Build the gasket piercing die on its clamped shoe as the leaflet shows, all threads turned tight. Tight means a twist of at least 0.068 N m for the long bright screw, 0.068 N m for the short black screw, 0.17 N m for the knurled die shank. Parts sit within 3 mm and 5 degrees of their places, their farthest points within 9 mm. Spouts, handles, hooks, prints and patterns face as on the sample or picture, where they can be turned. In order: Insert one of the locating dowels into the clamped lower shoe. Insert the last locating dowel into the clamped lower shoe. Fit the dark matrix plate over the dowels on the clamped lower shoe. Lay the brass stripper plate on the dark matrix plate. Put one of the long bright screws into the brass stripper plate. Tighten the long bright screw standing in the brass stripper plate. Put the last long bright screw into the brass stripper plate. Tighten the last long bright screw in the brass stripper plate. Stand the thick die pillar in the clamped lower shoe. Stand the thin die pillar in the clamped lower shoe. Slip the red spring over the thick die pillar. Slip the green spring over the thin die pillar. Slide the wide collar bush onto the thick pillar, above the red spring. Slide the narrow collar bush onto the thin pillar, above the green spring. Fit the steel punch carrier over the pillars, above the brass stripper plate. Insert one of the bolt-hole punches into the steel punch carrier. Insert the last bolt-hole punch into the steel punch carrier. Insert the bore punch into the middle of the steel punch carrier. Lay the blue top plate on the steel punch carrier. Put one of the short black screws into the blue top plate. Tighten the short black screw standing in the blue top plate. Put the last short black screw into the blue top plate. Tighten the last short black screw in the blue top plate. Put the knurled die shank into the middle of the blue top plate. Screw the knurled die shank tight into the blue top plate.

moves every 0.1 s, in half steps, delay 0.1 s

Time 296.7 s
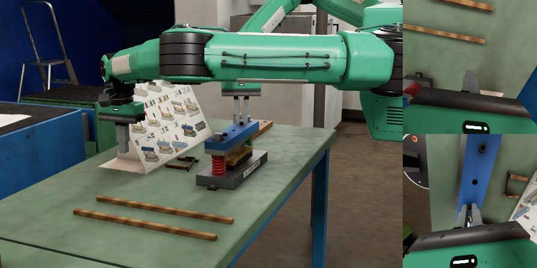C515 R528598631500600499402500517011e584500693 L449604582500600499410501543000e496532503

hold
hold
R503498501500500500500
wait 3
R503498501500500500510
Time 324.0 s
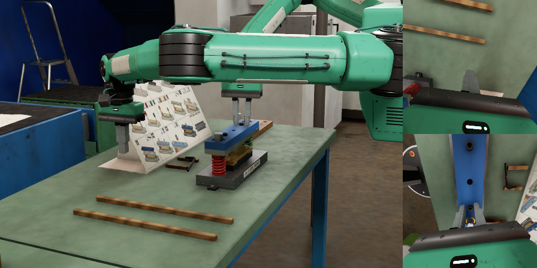C515 R528600631499600499404499528021e585501694 L449604582500600499410501543000e496532503

R501484502
R503470508500496500523
R504454531500476500500
R505446562503454501500
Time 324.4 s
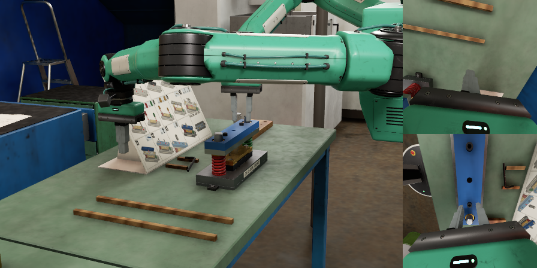C515 R528596632499600499404500527029e586500695 L449604582500600499410501543000e496532503

R505462590503436501500
R505486608500422500500
R505504615502416499500e557534553
R503512616503414501500e552534545
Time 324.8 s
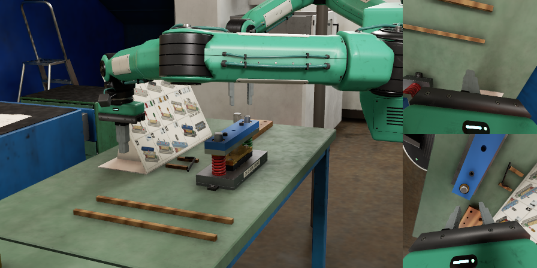C515 R529589654499600499404499473044e599503706 L449604582500600499410501543000e496532503

R504516613503414501500e550540541
R506518612503416501500e545540535
R506522612503416501500e543540531
R504526613503414501500e534538525
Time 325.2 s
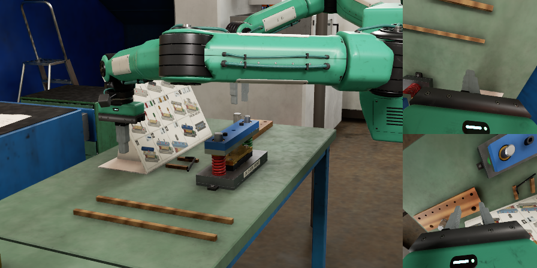C515 R529593680499600500440499420044e611511715 L449604582500600499410501543000e496532503

R504528613503414501500e528536520
R503530611502416499500e523536516
R503530611503414501500e516536513
R503530609503416501500e509536510
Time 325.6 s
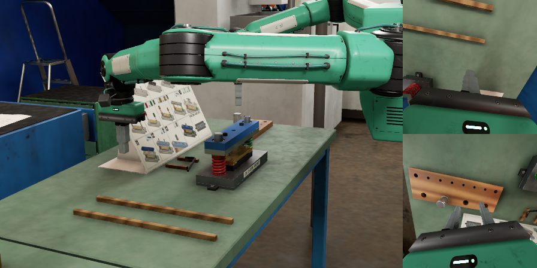C515 R530600705500600500501500400044e619519720 L449604582500600499410501543000e496532503

R504528596502428499500e504532507
R504526577500440500500e497524502
R502516549501458502500
R502508528503476501500
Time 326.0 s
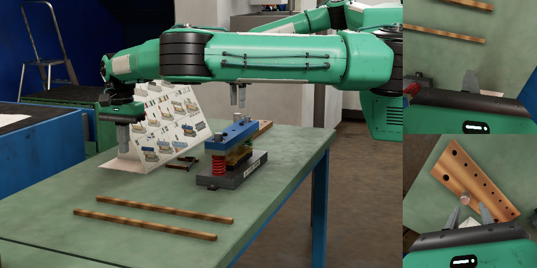C515 R531607725500600500550500413044e622525722 L449604582500600499410501543000e496532503

R501500512503490501500
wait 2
R501498497500500500500
hold
R503502498
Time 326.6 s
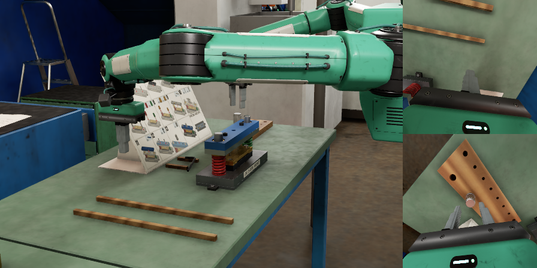C515 R531607728499600501556501417044e622526723 L449604582500600499410501543000e496532503

R502516496
R501532497499500498500
R501542497
R501542497
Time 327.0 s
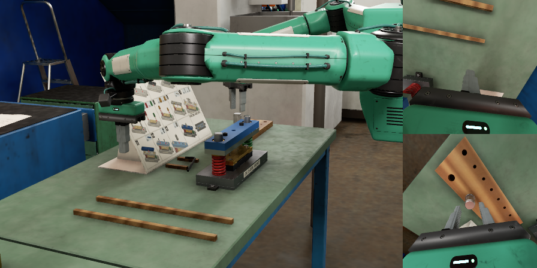C515 R531611728500600500556500417044e621528722 L449604582500600499410501543000e496532503

R502530496
R501516497
R502506499
hold
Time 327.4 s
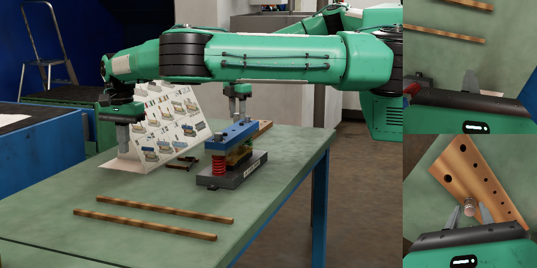C515 R531619728500600500556500417044e619531722 L449604582500600499410501544000e496532503

R502498499500500500460
R502498499500500500460
R501496497500500500460
R501496497500500500472
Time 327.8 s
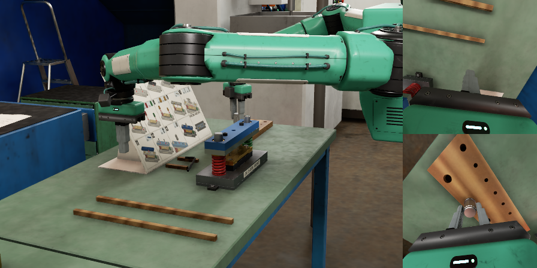C515 R531619728500600500556500417028e619531722 L449604582500600499410501543000e496532503

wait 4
R502496496
R502494496
hold
hold
R501494497
R501482497
